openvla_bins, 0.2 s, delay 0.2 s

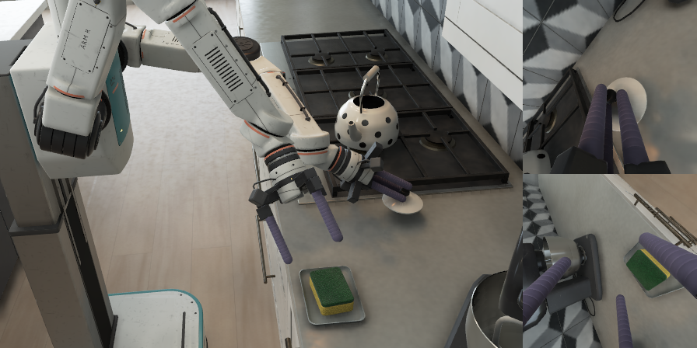R 107 126 977, 40 90 -18, -90 42 10, 116. L 327 40 1243, 90 41 17, -30 84 -44, 20. Camera 814, -3 -83 -56

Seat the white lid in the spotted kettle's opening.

128 128 128 128 128 128 255 110 97 139 128 135 133 25
